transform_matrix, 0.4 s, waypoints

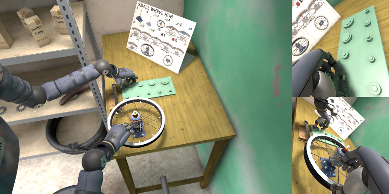R 404 165 115, 18 29 -94, 50 80 34, 40, tips 15 20 124, 21 75 125, 4 74 126, -12 75 122, -27 77 109. L 470 523 17, 2 1 -100, -89 -45 -2, 13, tips 17 -27 107, 17 -67 108, 6 -44 74, -10 -40 66, -22 -39 60. Base. Camera 475 -289 897, 6 63 -77, 98 -17 -6
right matrix: -0.846 0.502 0.180 0.404 0.533 0.795 0.289 0.165 0.002 0.341 -0.940 0.115; gripper: 0.040; thumb: 0.015 0.020 0.124; index: 0.021 0.075 0.125; middle: 0.004 0.074 0.126; ring: -0.012 0.075 0.122; little: -0.027 0.077 0.109
left matrix: 0.447 -0.895 0.017 0.470 -0.895 -0.446 0.013 0.523 -0.004 -0.021 -1.000 0.017; gripper: 0.013; thumb: 0.017 -0.027 0.107; index: 0.017 -0.067 0.108; middle: 0.006 -0.044 0.074; ring: -0.010 -0.040 0.066; little: -0.022 -0.039 0.060
base: 0.000 0.000 0.000

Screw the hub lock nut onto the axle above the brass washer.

right thumb: 0.015 0.019 0.124; middle: 0.004 0.074 0.125; ring: -0.012 0.074 0.121
left matrix: 0.447 -0.894 0.017 0.470 -0.894 -0.447 0.013 0.522 -0.004 -0.021 -1.000 0.016; gripper: 0.006; thumb: 0.017 -0.032 0.107; index: 0.017 -0.062 0.108; middle: 0.006 -0.043 0.075
